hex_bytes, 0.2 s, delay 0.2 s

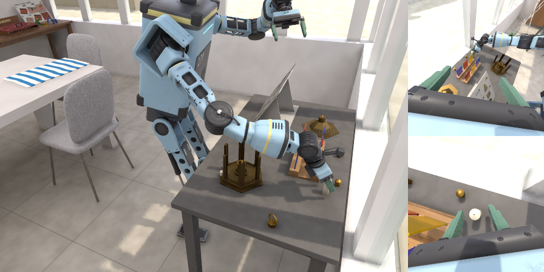R 424 751 801, 50 87 4, 8 0 -100, 55. L 355 344 1279, 6 57 -82, -100 10 0, 110. Base. Camera 806, -2 55 84, 100 4 0

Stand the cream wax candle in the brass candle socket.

800800800800800800E96800800800800800800000800800800
